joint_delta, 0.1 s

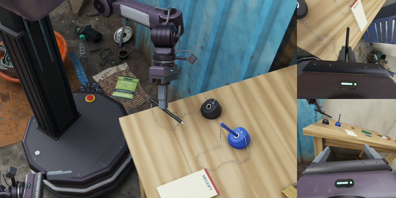R joints -10 61 -38 67 27 59 -139, 444 -396 38, 74 67 -7, 65 -68 34, 110. L joints 13 -8 -5 91 -67 -62 -93, 533 -36 105, 35 -57 -75, 7 -77 63, 9. Torso joints 775. Camera 1032 -713 1223, -39 47 -79, 81 58 -5

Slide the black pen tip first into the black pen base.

R500500500501500500500500 L489503514523513515628491
